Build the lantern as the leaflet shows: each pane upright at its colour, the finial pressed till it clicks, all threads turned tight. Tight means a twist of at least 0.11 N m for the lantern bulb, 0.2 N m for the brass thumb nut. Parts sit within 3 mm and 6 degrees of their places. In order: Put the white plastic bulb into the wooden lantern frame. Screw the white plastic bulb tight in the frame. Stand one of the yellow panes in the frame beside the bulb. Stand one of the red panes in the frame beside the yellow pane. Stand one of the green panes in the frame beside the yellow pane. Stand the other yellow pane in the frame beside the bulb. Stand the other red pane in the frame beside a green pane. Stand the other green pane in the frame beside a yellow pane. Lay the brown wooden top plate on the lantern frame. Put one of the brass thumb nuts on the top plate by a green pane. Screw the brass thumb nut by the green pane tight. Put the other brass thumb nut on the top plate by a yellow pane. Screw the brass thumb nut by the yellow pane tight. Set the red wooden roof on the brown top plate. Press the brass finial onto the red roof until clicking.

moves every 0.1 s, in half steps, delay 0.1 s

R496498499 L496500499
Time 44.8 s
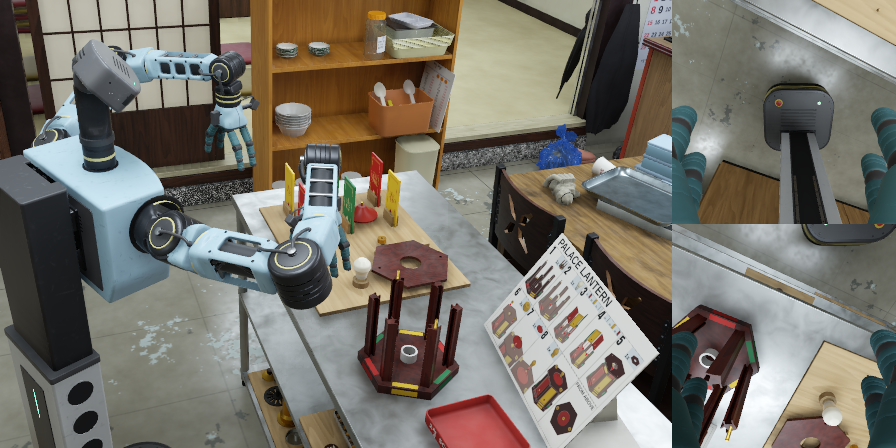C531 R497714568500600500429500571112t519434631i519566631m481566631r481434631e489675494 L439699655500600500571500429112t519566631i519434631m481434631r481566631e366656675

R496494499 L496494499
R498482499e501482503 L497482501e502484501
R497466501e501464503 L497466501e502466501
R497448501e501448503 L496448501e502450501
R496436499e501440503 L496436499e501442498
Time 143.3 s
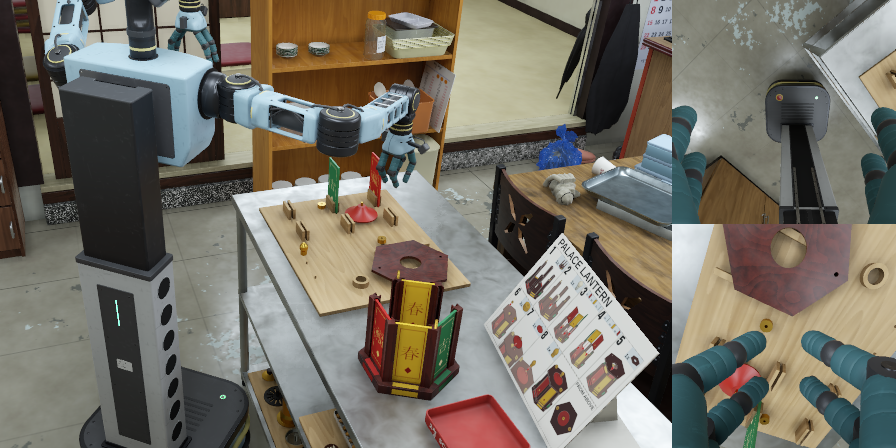C531 R545721677499600499431499428023t519481631i519519631m481519631r481481631e504661609 L400674761500600500594500467112t519566631i519434631m481434631r481566631e325631747

R483498656502528498500
R483498656502528498500
R483498656502528498500
R481498655502528498500e520496645
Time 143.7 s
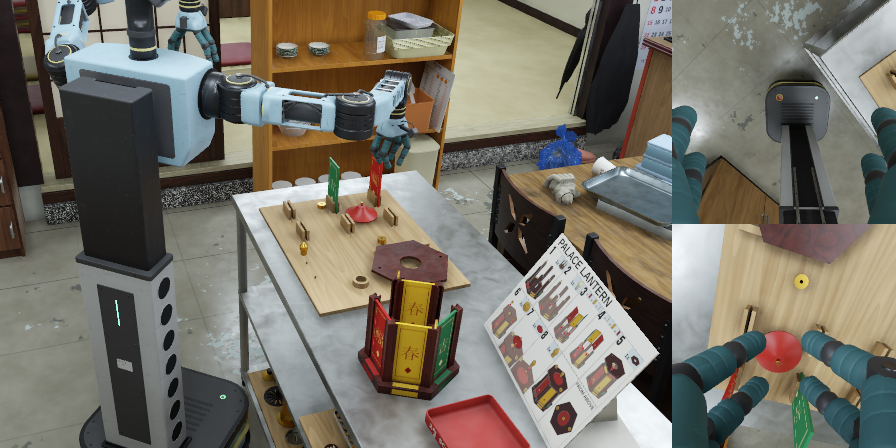C531 R543721703499600499420499440023t519481631i519519631m481519631r481481631e513661630 L400674761500600500594500467112t519566631i519434631m481434631r481566631e325631747

R481498655502530498500e507494651
R483498656502530498500e491496658
R484504652502528498500e476500659
R486526634502524498500
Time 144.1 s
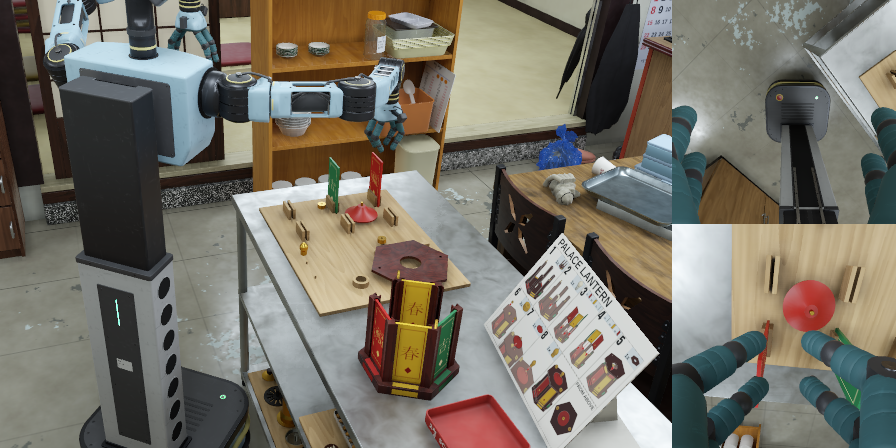C531 R540721729499600499411499454023t519481631i519519631m481519631r481481631e515660654 L400674761500600500594500467112t519566631i519434631m481434631r481566631e325630747

R487550610500520498500
R491566570
R494566536
R500546510503502497500
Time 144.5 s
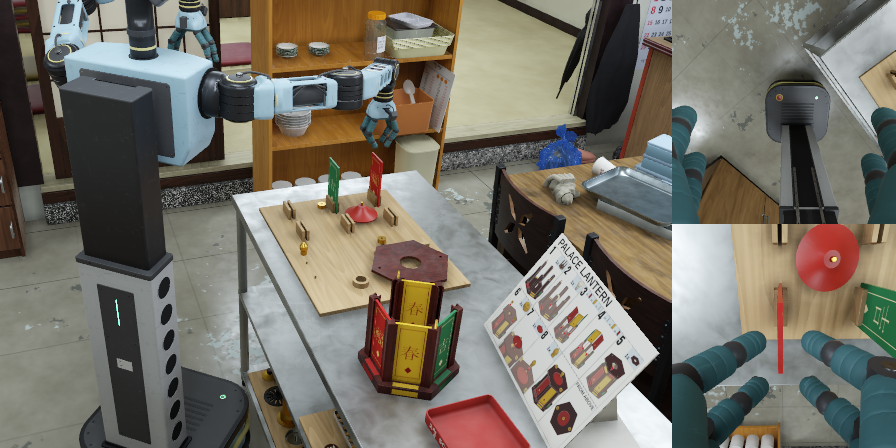C531 R538729747499600499407498464023t519481631i519519631m481519631r481481631e508663677 L400674762500600500594500467112t519566631i519434631m481434631r481566631e325631747

hold
R498506498
hold
hold
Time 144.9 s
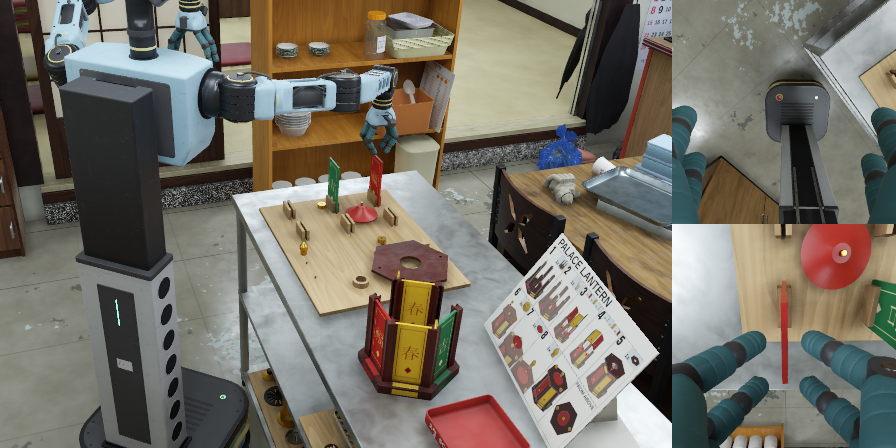C531 R539734748500600500406500465023t519481631i519519631m481519631r481481631e507665679 L400674761500600500594500467112t519566631i519434631m481434631r481566631e325631747

hold
R497516497t500501500i500498499m500497499r500503499
R497534495t500506499i500490497m500490497r500510497
R497548493t500501500i500497499m500497499r500503499
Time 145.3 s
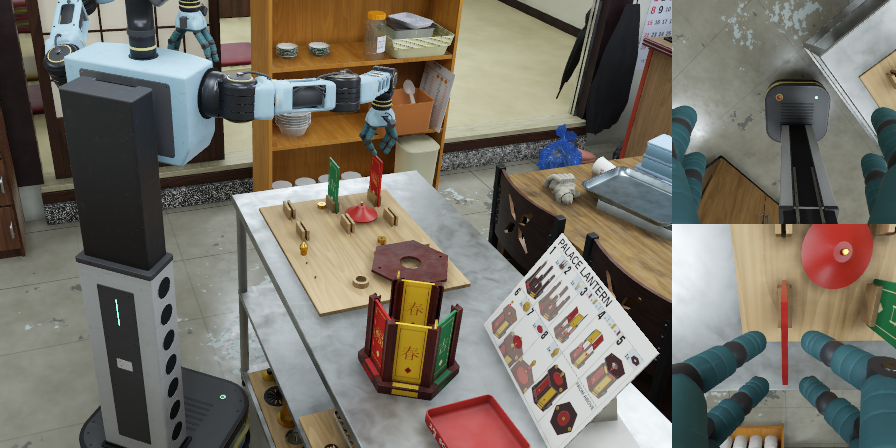C531 R539736748500600500407500464021t519481631i519519630m481518631r481482631e507666679 L400674762500600500594500467112t519566631i519434631m481434631r481566631e325631747

R499548494t500507498i500489497m500489497r500511497
R499536496t500501500i500500501m500499500r500501500
R497518497t500507498i500491497m500491497r500509497
Rt500498501i500505502m500506502r500494502
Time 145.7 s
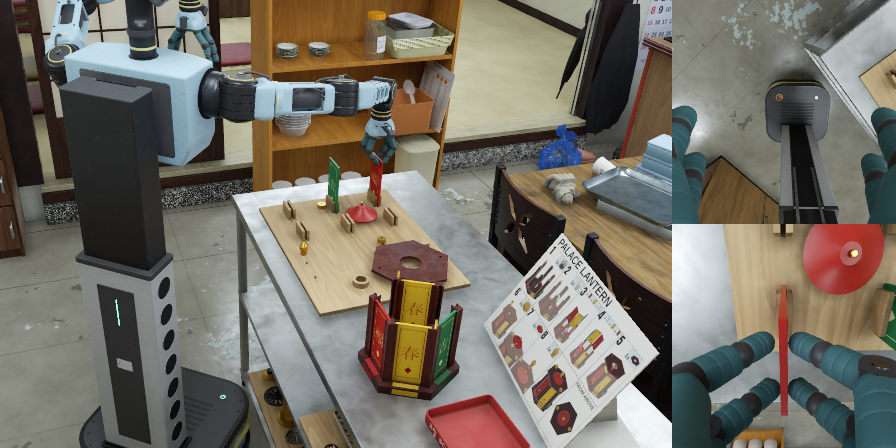C531 R539743747500600500407500465009t519486630i519511629m481510629r481490629e506669680 L400674761500600500594500467112t519566631i519434631m481434631r481566631e325631747

Rt500501501i500500502m500500502r500499502
Rt500501502i500501503m500506503r500494503
hold
Rt500504501i500496501
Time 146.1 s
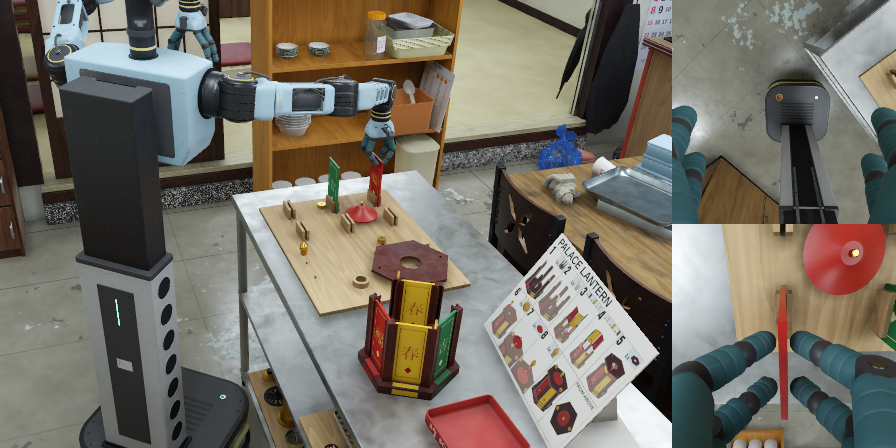C531 R539743747500600500407500464008t519488631i519512631m481513631r481487631e506669680 L400674761500600500594500467112t519566631i519434631m481434631r481566631e325631747

Rt500505500i500495500
Rt500505500i500494500
Rt500503499i500495498m500495499r500505499
Rt500508496i500486493m500486495r500514495
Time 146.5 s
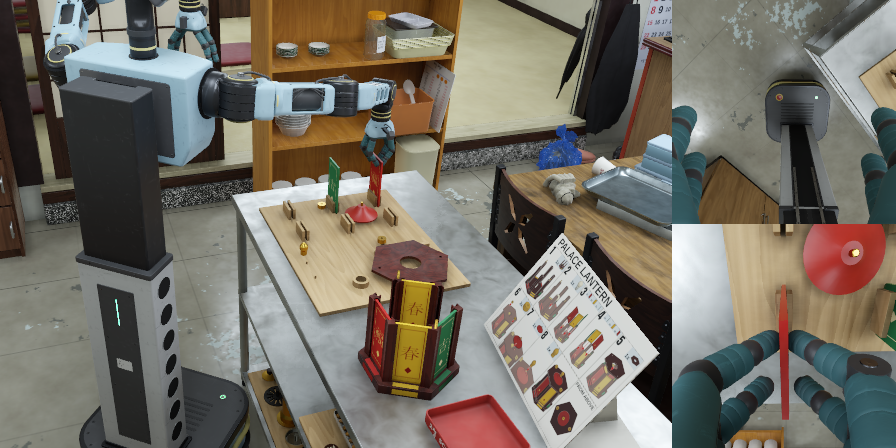C531 R539743747500600500407500464002t519491632i519509632m481515631r481485631e506669680 L400674761500600500594500467112t519566631i519434631m481434631r481566631e325631747

Rt500513492i500478487m500478490r500522490
Rt500515492i500476486m500479489r500521489
Rt500515492m500483491r500517491
hold
hold
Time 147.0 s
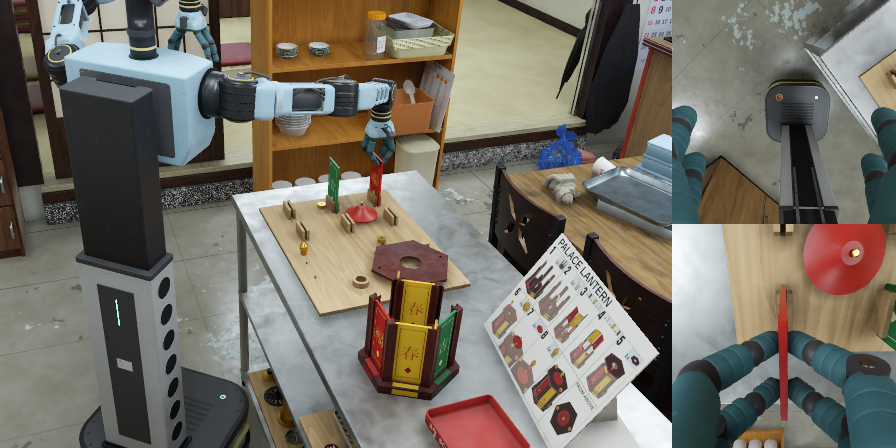C531 R539744747500600500407500464000t519492630i519507631m481508629r481492629e506669680 L400674761500600500594500467112t519566631i519434631m481434631r481566631e325631747

hold
hold
R497496497
hold
hold
R497496497
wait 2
R497476497
R497448497
R497408495
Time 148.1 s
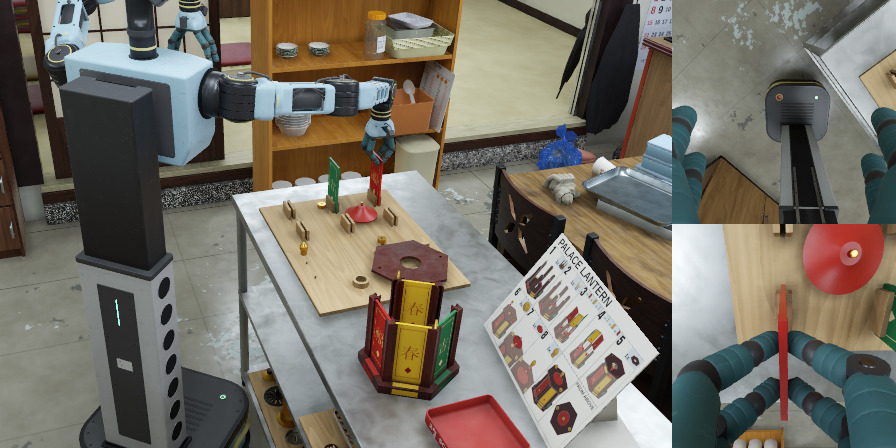C531 R539742747500600500407500464000t519492630i519507631m481508629r481492629e506669680 L400674762500600500594500467112t519566631i519434631m481434631r481566631e325631747

R500378492500498500500
R501356484
R504348472500498502500
R512350455500498502500
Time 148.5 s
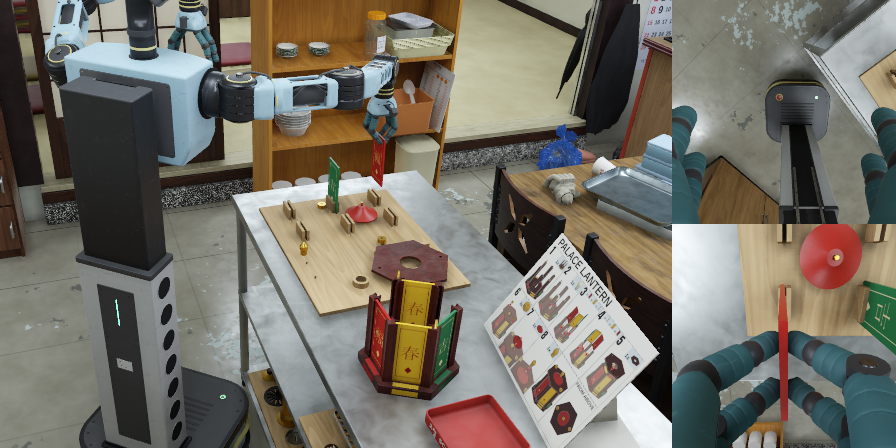C531 R539722746500600500407500464000t519492630i519507631m481508629r481492629e509662676 L400674761500600500594500467112t519566631i519434631m481434631r481566631e325631747

R518358436500496502500
R527372414500494500500
R531390394500494500500
R537412377498492500500
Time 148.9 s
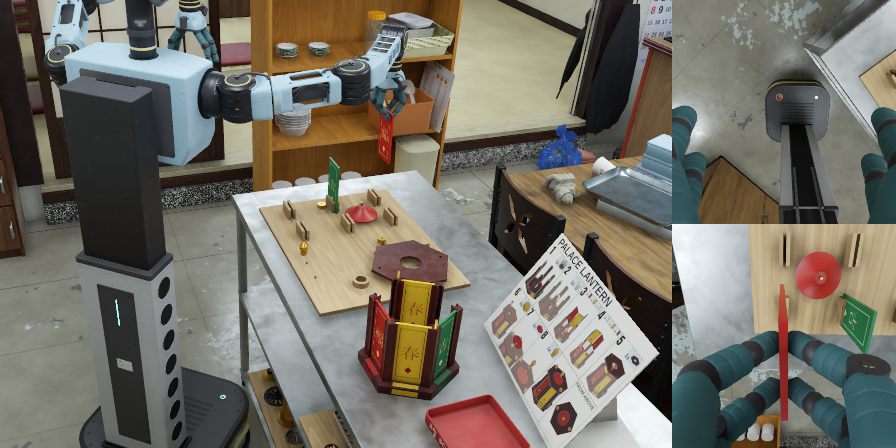C531 R543699736500600501408500462000t519492630i519507631m481508629r481492629e512654667 L400674762500600500594500467112t519566631i519434631m481434631r481566631e325631747

R541434364498492502500
R545456356498492502500
R548472353498492502500
R549486349498490500500
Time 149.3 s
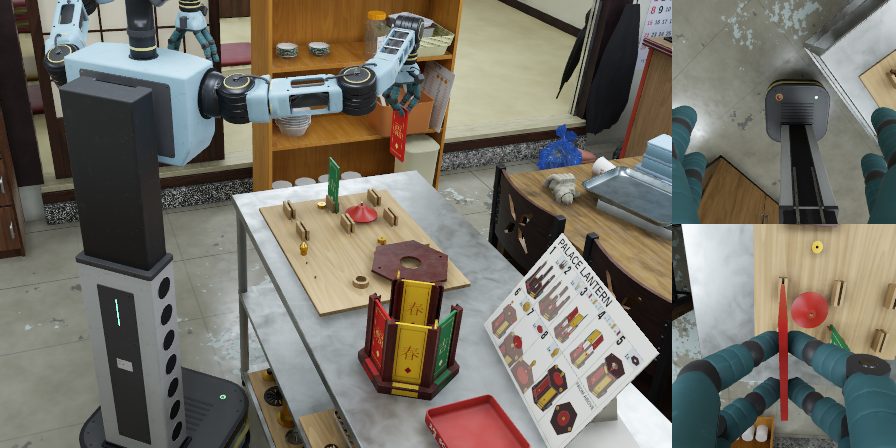C531 R550689714500600501409500458000t519492630i519507631m481508629r481492629e515653650 L400674761500600500594500467112t519566631i519434631m481434631r481566631e325631747

R549492349498490500500
R547498346500490500500
R547498346498490500500
R547498348498490500500
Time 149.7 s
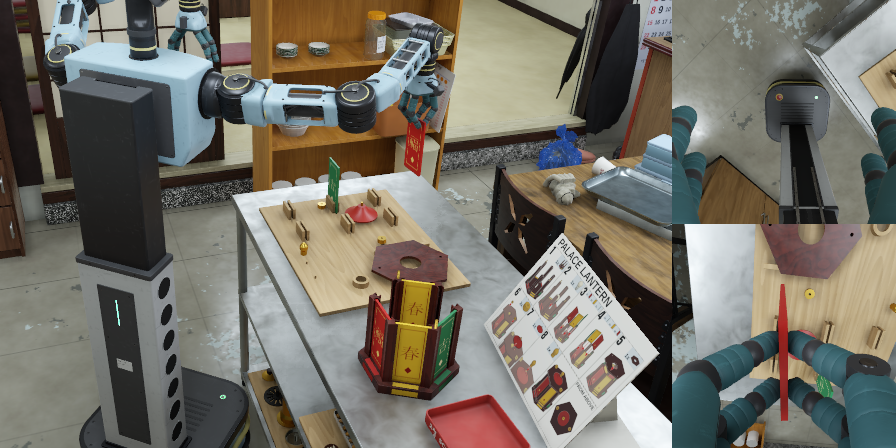C531 R559688689500600501412500453000t519492630i519507631m481508629r481492629e514657634 L400674761500600500594500467112t519566631i519434631m481434631r481566631e325631747

R547498348498490500500
R549500347498490500500e482522451 Le506500501
R549500347498490500500
R547500348498490500500
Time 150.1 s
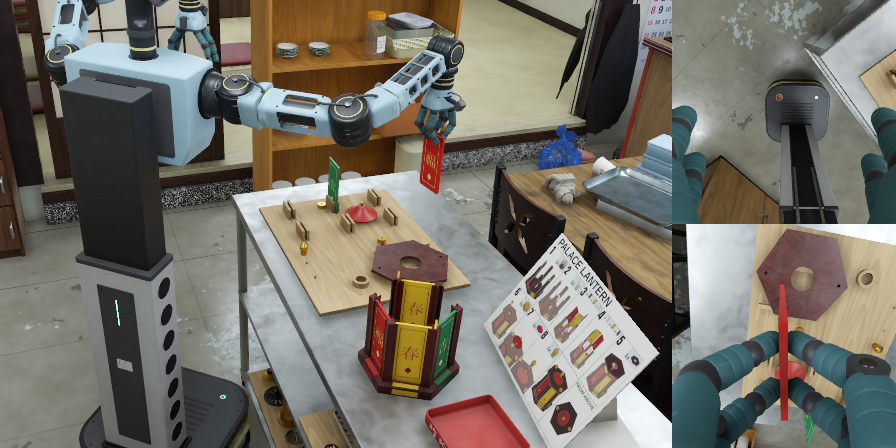C531 R568687664500600501415500448000t519492630i519507631m481508629r481492629e510660622 L400674761500600500594500467112t519566631i519434631m481434631r481566631e325631747

R547500348498492500500
R547500348498492500500
R543502356498492500500
R533512384498492500500i500477486m500484492
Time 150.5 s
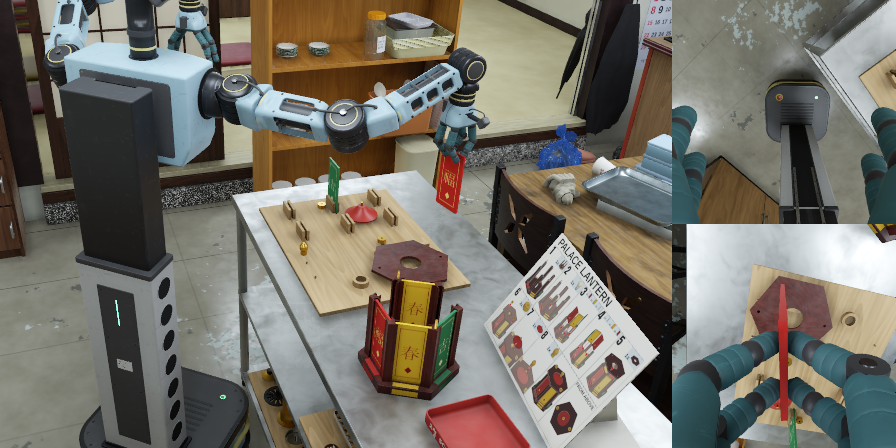C531 R576688639499600501417500444000t519492630i519507631m481508629r481492629e509662618 L400674761500600500594500467112t519566631i519434631m481434631r481566631e325631747

R522520419
R512518453
R505510478
hold
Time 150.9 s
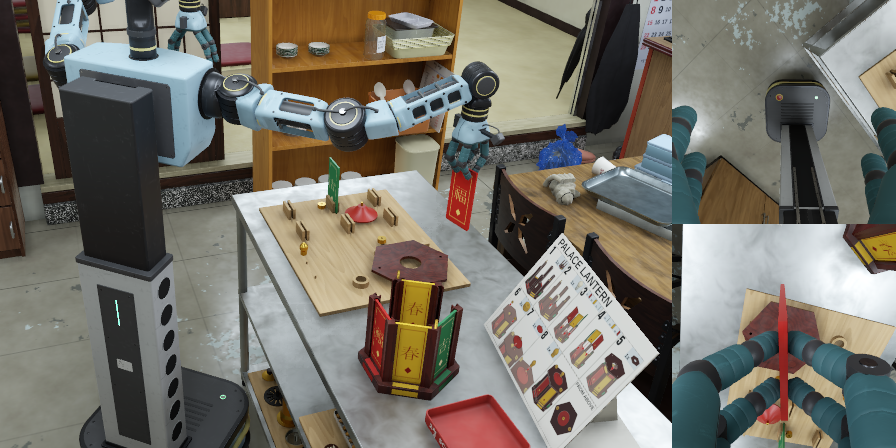C531 R580690626499600501419500441000t519492630i519507631m481508629r481492629e509660618 L400674761500600500594500467112t519566631i519434631m481434631r481566631e325631747

hold
hold
B500500499
B498499490
B496497473
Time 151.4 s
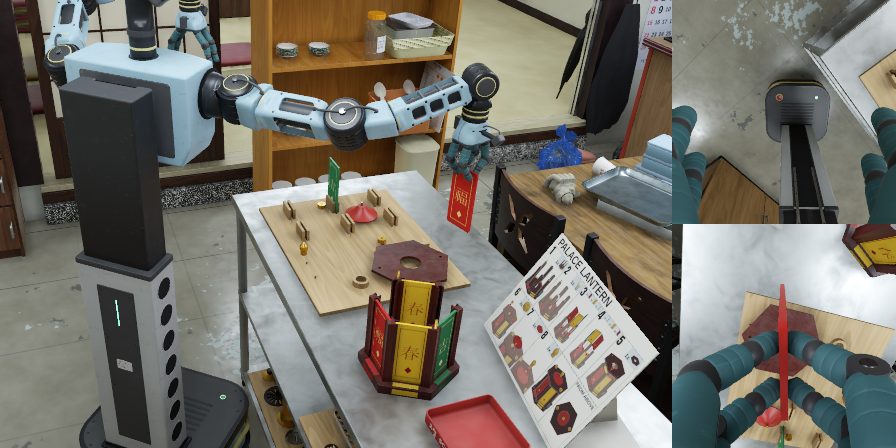C531 R580691625499600500419500441000t519492630i519507631m481508629r481492629e509660617 L400674761500600500594500467112t519566631i519434631m481434631r481566631e325631748

B493496456
B491495445
B490494441
B490494443
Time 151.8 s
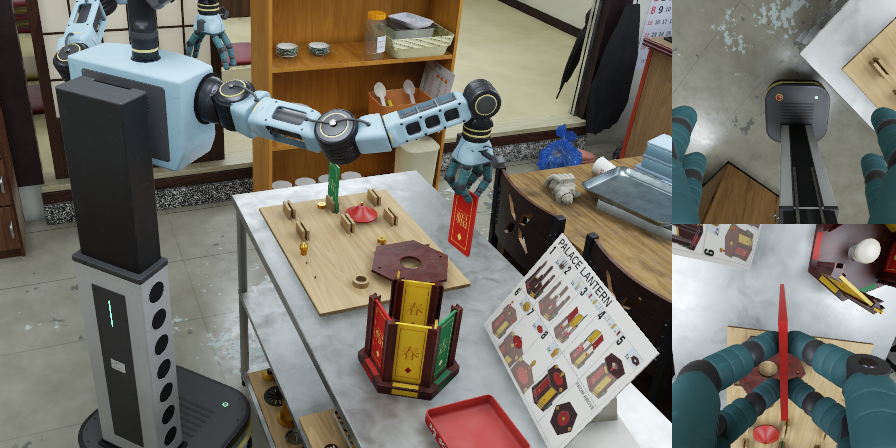C531 R576691595499600500412500453000t519492630i519507631m481508629r481492629e504660600 L416674754500600500589500454112t519566631i519434631m481434631r481566631e338631751

R494496502 B492495453
B495497469
B498499487
hold
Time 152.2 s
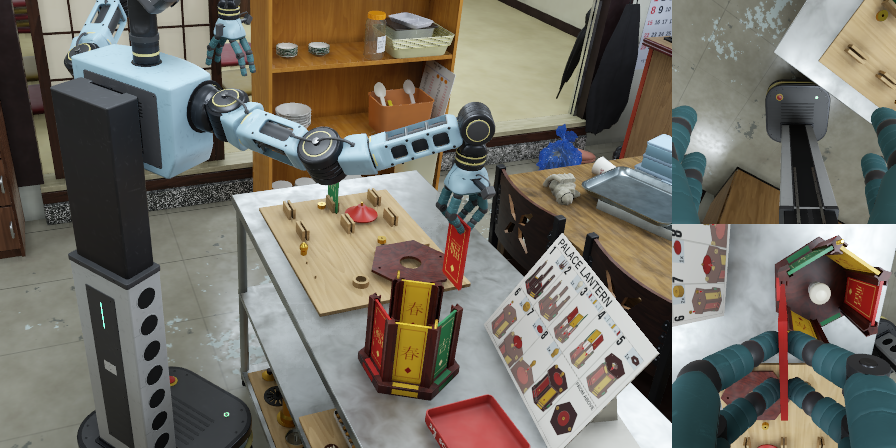C531 R568691567500600501406500465000t519492630i519507631m481508629r481492629e497661579 L429673746500600500582500443112t519566631i519434631m481434631r481566631e353631753

hold
hold
hold
hold
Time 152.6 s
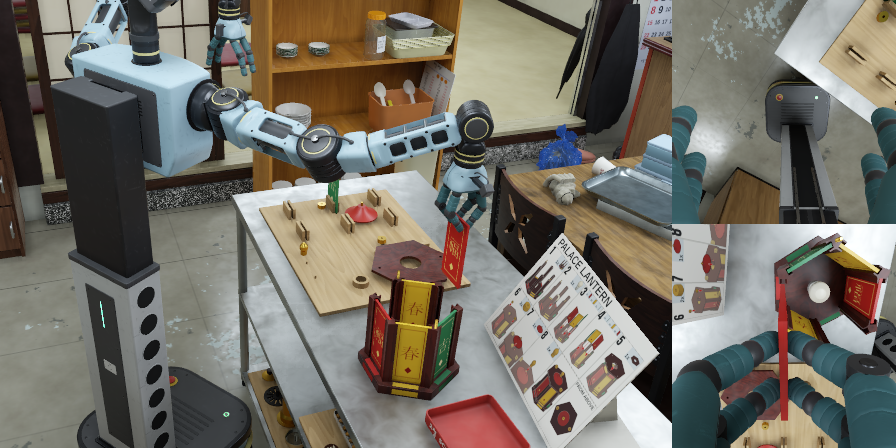C531 R568691569500600500407500464000t519492630i519507631m481508629r481492629e496661579 L429674747500600500582500443112t519566631i519434631m481434631r481566631e353631753

hold
hold
Ri500476485r500516492
hold
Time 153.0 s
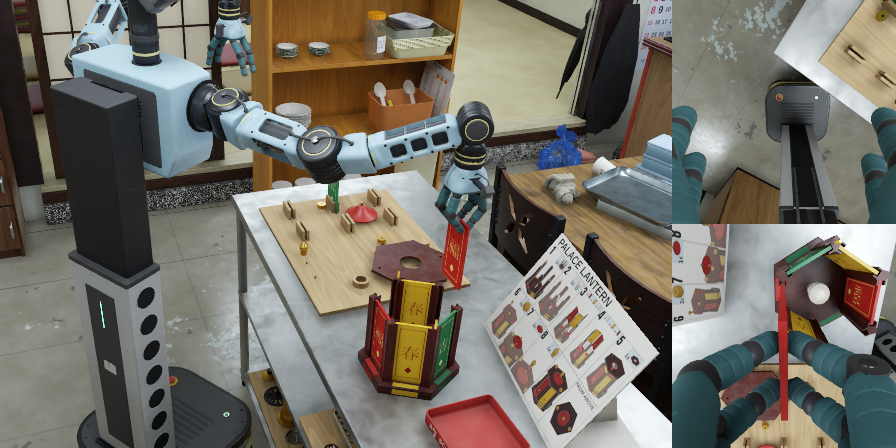C531 R568691568500600501407500464000t519492630i519507631m481508629r481492629e496661579 L429674746500600500582500443112t519566631i519434631m481434631r481566631e354631753

hold
hold
R496512500
R494528500
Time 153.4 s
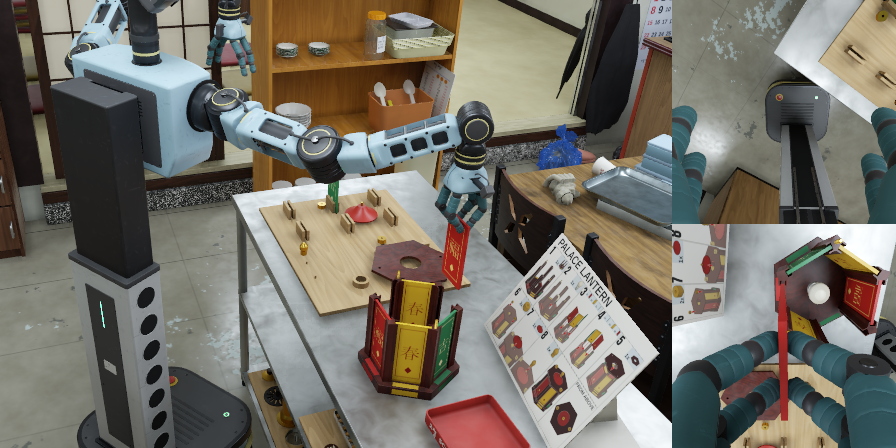C531 R568691568500600501407500464000t519492630i519507631m481508629r481492629e496661579 L429674746500600500582500443112t519566631i519434631m481434631r481566631e354631753

R494542500500502498500
R494548500
R496550500
R496552500
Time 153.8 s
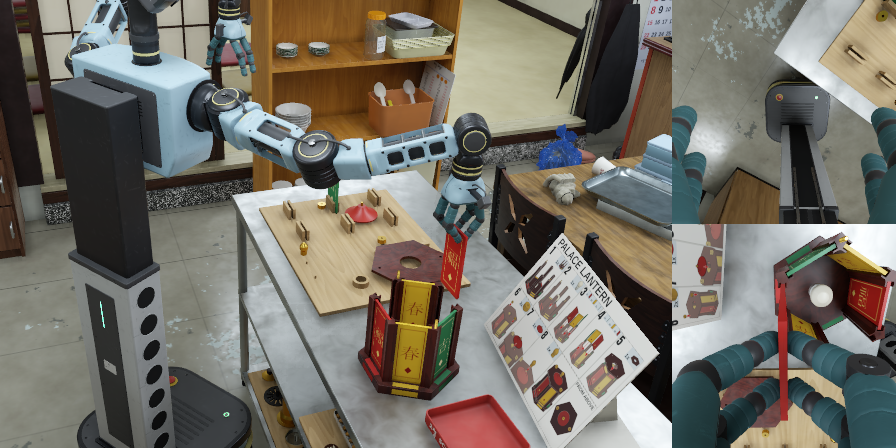C531 R568698568500600500406500465000t519492630i519507631m481508629r481492629e494662576 L429674746500600500582500443112t519566631i519434631m481434631r481566631e354631753

R496562500500500500500
R496576500
R498594498e490520495
R498608498e494526498
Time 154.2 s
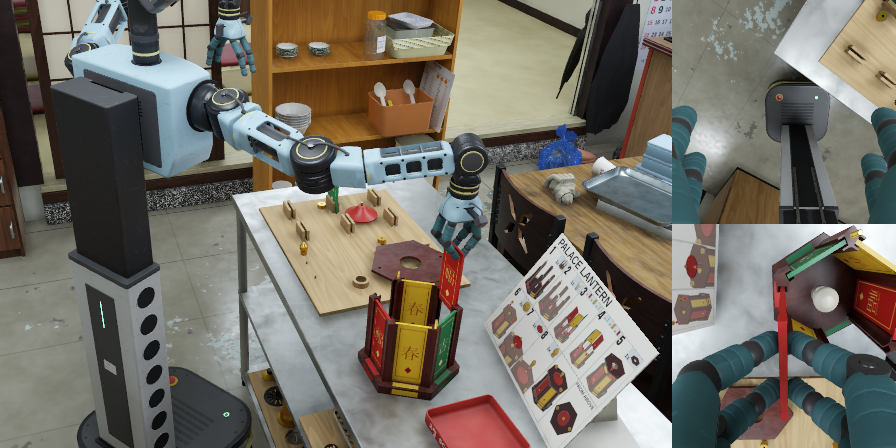C531 R568710569500600500406500465000t519492630i519507631m481508629r481492629e492664575 L429674746500600500582500443112t519566631i519434631m481434631r481566631e354631753

R498616500
R496618500
R496604498
R496584498
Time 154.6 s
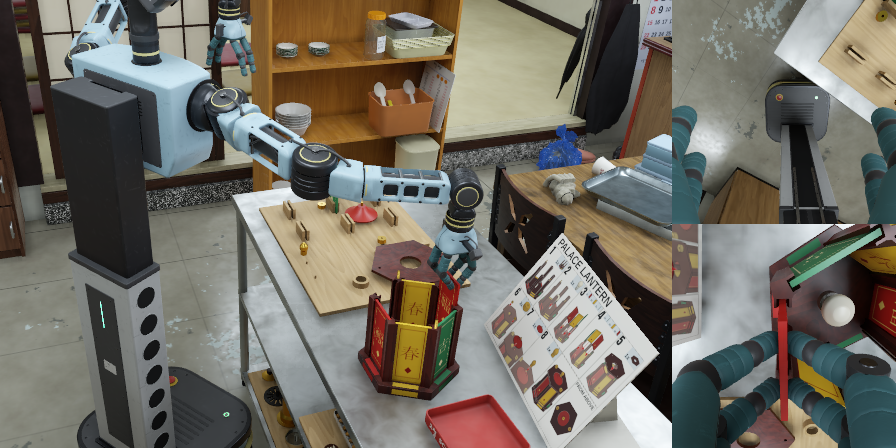C531 R568729569499600500406499465000t519492630i519507631m481508629r481492629e492668575 L429674746500600500582500443112t519566631i519434631m481434631r481566631e354631753

R498560498
R498540500
R498522498
R496508498
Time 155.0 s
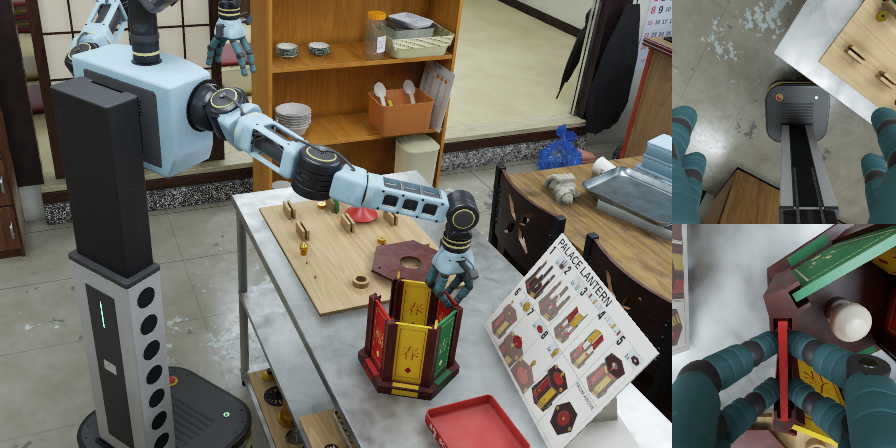C531 R568740569500600500406500465000t519492630i519507631m481508629r481492629e493669576 L429674746500600500582500443112t519566631i519434631m481434631r481566631e353631753

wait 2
Rt500511495i500481489m500488494r500512494
Rt500504498i500493497m500496498r500504498
Rt500499500i500501500m500501500r500499500
Rt500497500i500503500m500503500r500497500
Rt500496500i500504500m500504500r500496500
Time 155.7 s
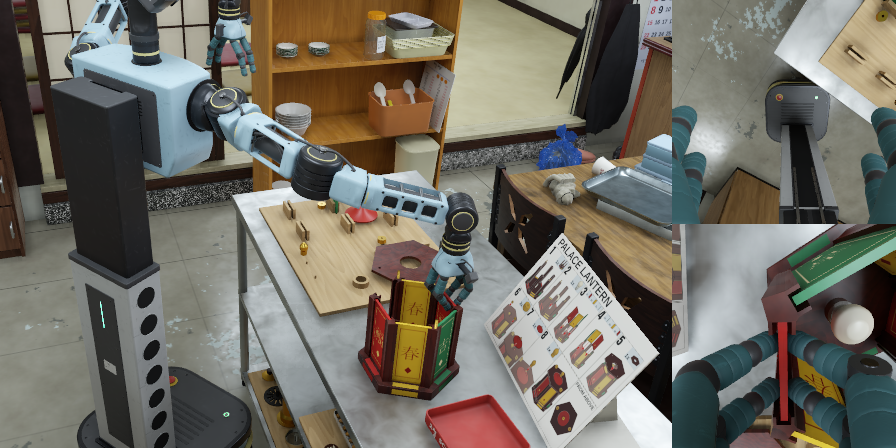C531 R568741568500600500406500465002t519490631i519509631m481509629r481490630e493670576 L429674746500600500582500443112t519566631i519434631m481434631r481566631e354631753

hold
Rt500497500i500504500m500502500r500498500
Rm500501501r500499501
R496496500t500498500i500503500m500502501r500499501
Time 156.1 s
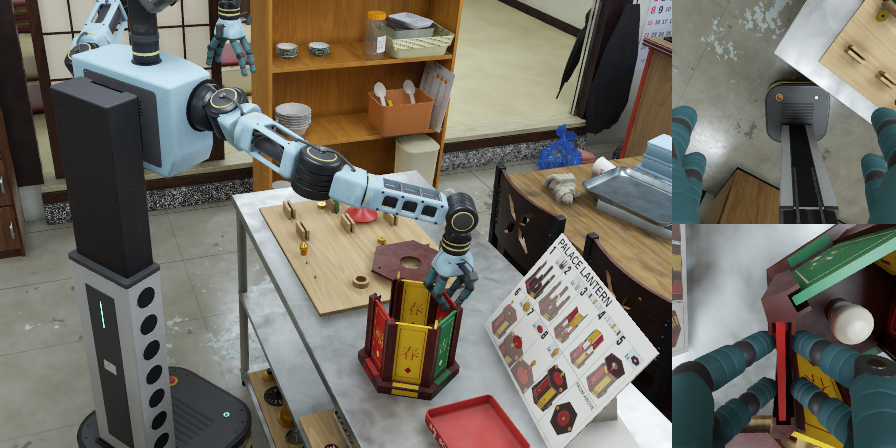C531 R568741568500600500406500465010t519487631i519513631m481512629r481487629e493670576 L429674746500600500582500443112t519566631i519434631m481434631r481566631e354631753

R496478500r500498501
R496454500m500502501e492500492
R494418504e487496487
R491396515t500496501i500504500m500505501r500495501
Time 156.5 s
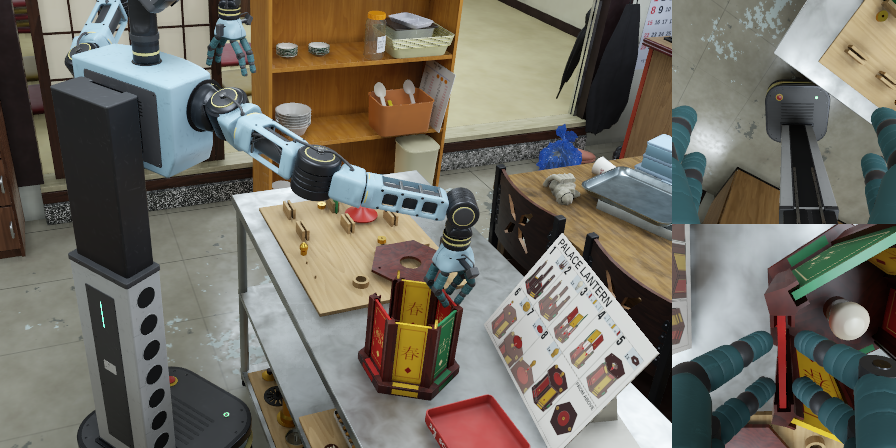C531 R568737569500600500406500465014t519485631i519515631m481514631r481486630e493669576 L429674746500600500582500443112t519566631i519434631m481434631r481566631e354631753

R477414551
R461448592t500496500
R449478625i500502500r500498500e467510476
R444492641500500500500e479512485
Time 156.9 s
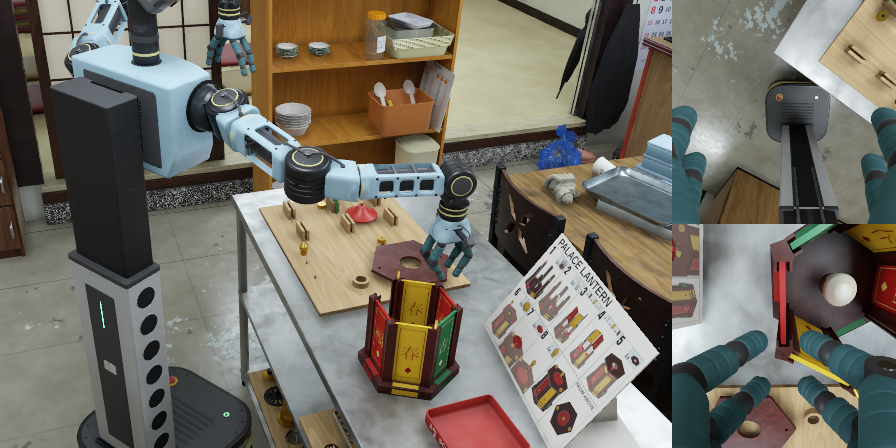C531 R565724578501600500406500465021t519481631i519518631m481518631r481482631e489669572 L429674746500600500582500443112t519566631i519434631m481434631r481566631e354631752

R442496645e488510493
R440498645e498506500
R440498645e513498509
R440500645e521498517
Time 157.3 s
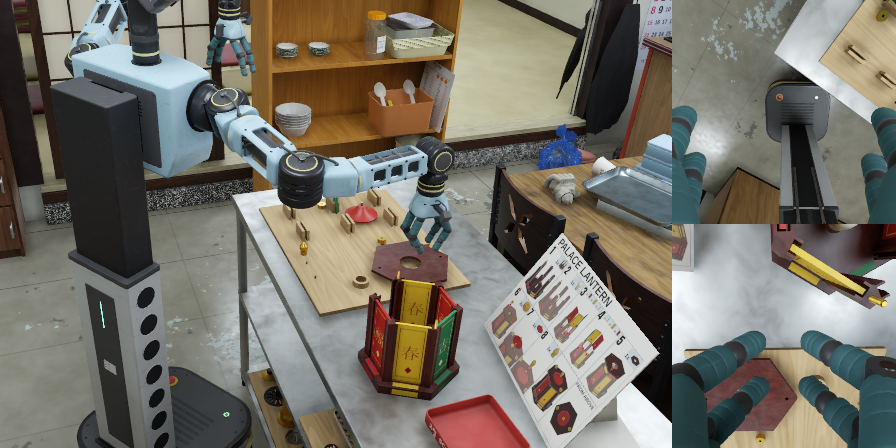C531 R556724602501600499406501465022t519481631i519519631m481518631r481481631e485670570 L429674746500600500582500443112t519566631i519434631m481434631r481566631e354631752

R442500645
R442500645
R442498645
R440498645
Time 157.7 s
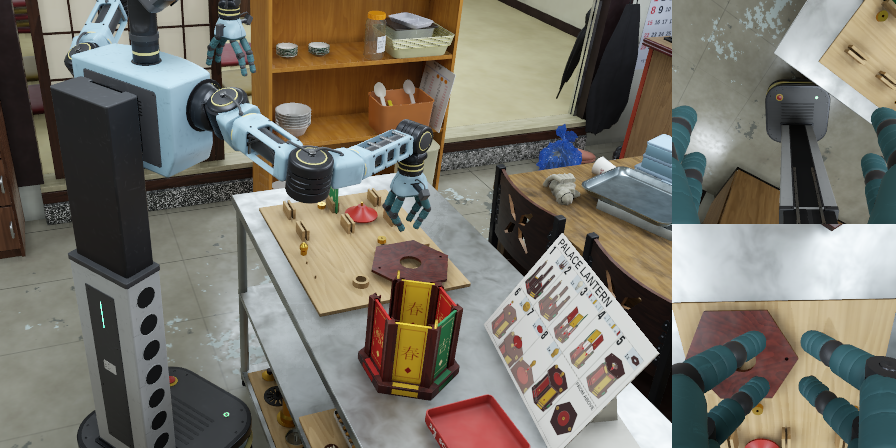C531 R547724626501600499406501465022t519481631i519519631m481518631r481481631e490669573 L429674746500600500582500443112t519566631i519434631m481434631r481566631e354631753

R440498645
R440498645
R440498645
R440500645502498502500
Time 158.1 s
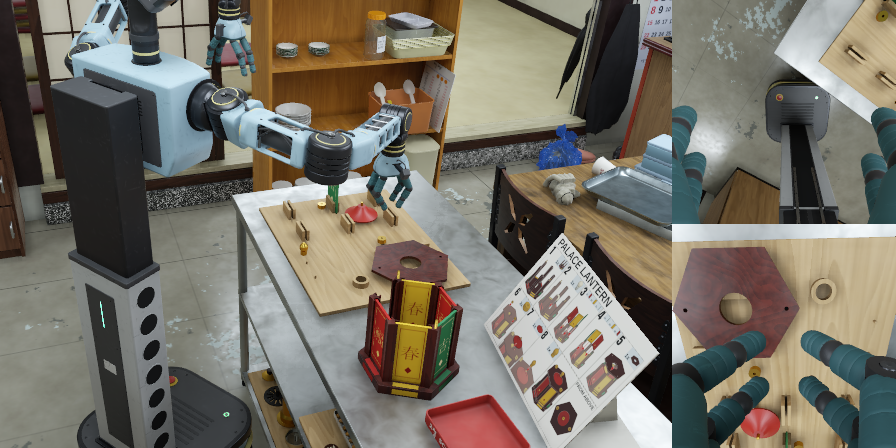C531 R538724650501600499406501465022t519481631i519519631m481518631r481481631e499664582 L429674746500600500582500443112t519566631i519434631m481434631r481566631e354631753

R440500645
R440500645e548462618
R440500645e541460626
R440498645e531464633
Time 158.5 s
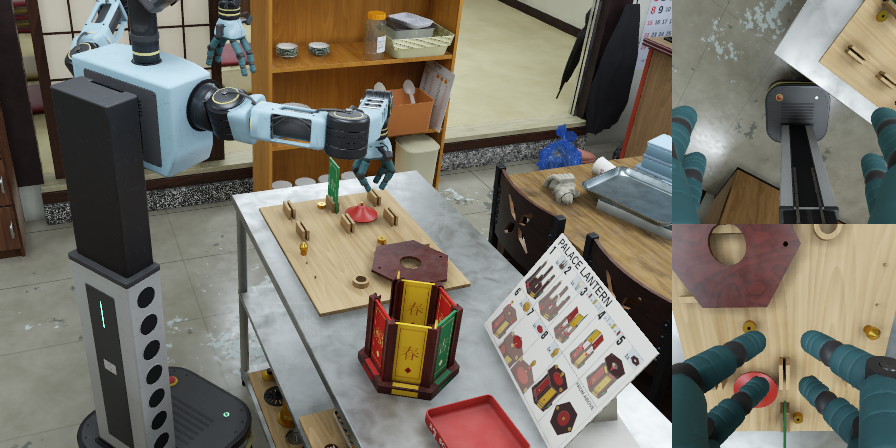C531 R529724674501600499407500464022t519481631i519519631m481518631r481481631e508658599 L429674746500600500582500443112t519566631i519434631m481434631r481566631e354631752

R440498645e519466637
R440498645
R440498643
R440498645
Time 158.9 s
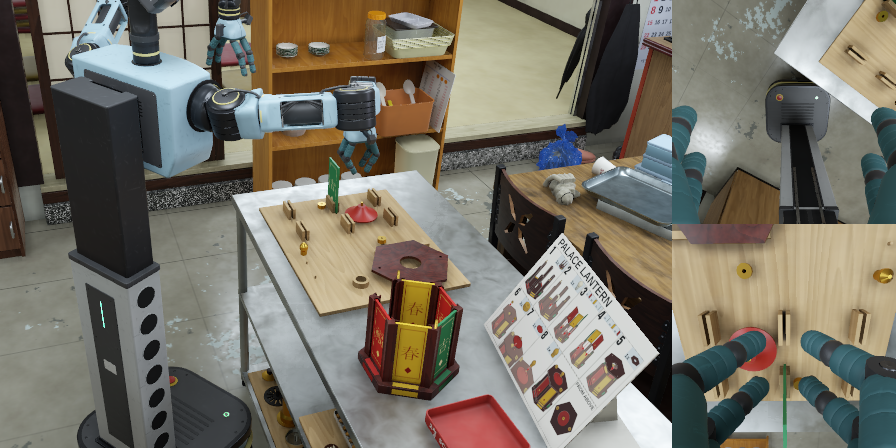C531 R520724698501600499407500464022t519481631i519519631m481518631r481481631e512652621 L429674746500600500582500443112t519566631i519434631m481434631r481566631e354631752

R440498645
R440502643
R443518633
R450536615
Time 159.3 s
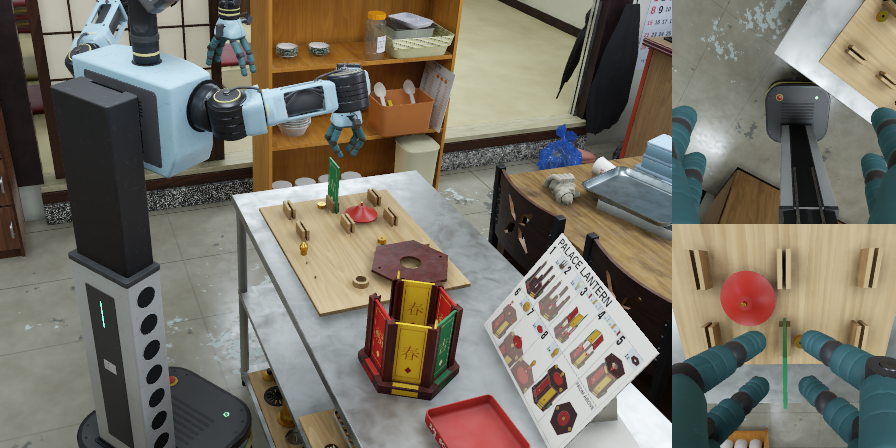C531 R511724722500600499407500464022t519481631i519519631m481518631r481481631e509651645 L429674747500600500582500443112t519566631i519434631m481434631r481566631e354631752

R464550580
R478554543
R489540517
R496522504
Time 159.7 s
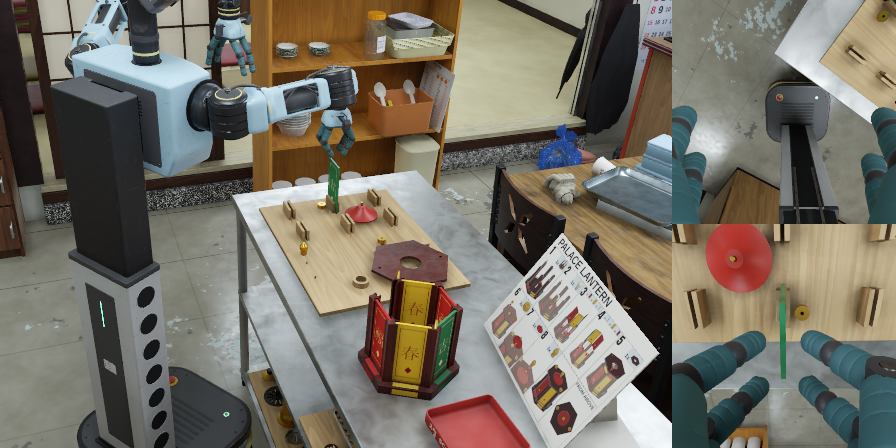C531 R506732735500600499407500464022t519481631i519519631m481519631r481481631e502656660 L429674747500600500582500443112t519566631i519434631m481434631r481566631e354631752

hold
hold
hold
hold
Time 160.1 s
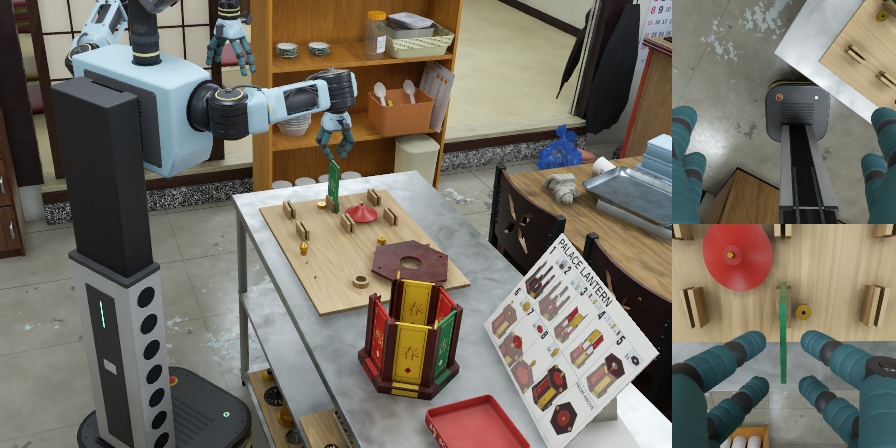C531 R506734735501600500407500464022t519481631i519519631m481519631r481481631e502658661 L429674746500600500582500443112t519566631i519434631m481434631r481566631e354631752

hold
hold
R500500496
hold
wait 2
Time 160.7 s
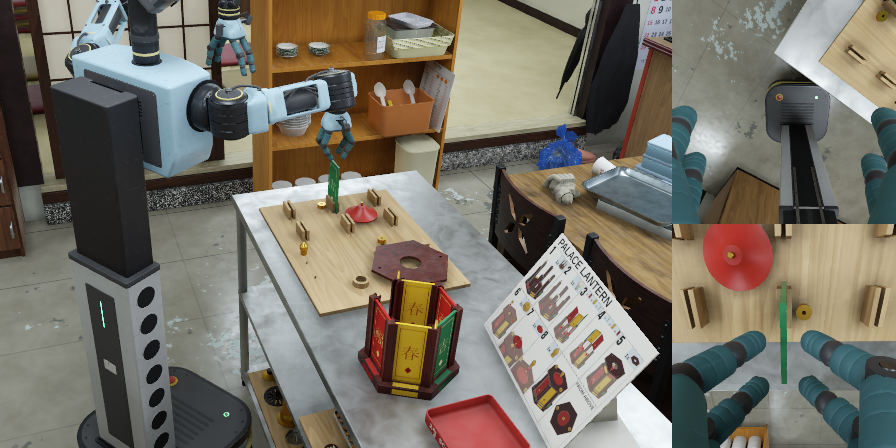C531 R506734735501600500407501464022t519481631i519519631m481519631r481481631e502658661 L429674747500600500582500443112t519566631i519434631m481434631r481566631e354631752

R498516498t500503500i500497500m500498500r500503500
R500534496500498502500t500504499i500493498m500493498r500506498
R500550496t500503500i500497500m500498500r500502500
R500552496t500504498i500492497m500491497r500508497
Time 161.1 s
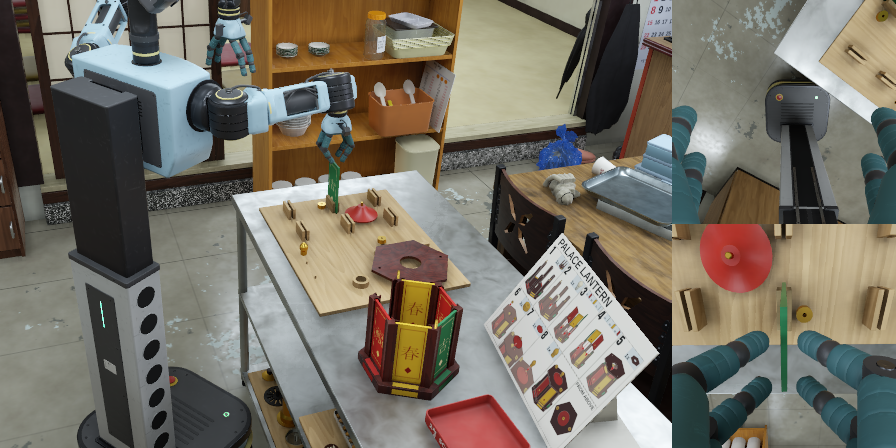C531 R506737735500600499407500464016t519483630i519515631m481515631r481484630e502659661 L429674747500600500582500443112t519566631i519434631m481434631r481566631e354631752

R498536496t500499500i500501500m500501500r500499500
R498518498t500500501i500502501m500502501r500499501
hold
Rt500503501i500498501m500497501r500502501
